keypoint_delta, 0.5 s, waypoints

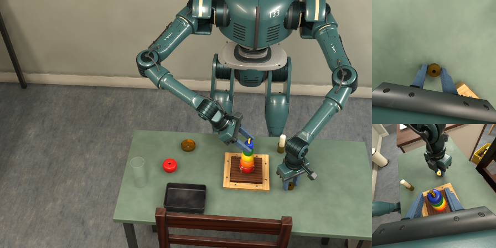R 185 1295 1150, 71 68 -18, -25 0 -97, 51. L 343 1448 1076, 1 100 -1, -90 0 -44, 34. Base. Camera 1464, -2 72 70, 100 3 0

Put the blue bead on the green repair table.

R500500500493500472507500527 L500500500480500490520500510 B500500500
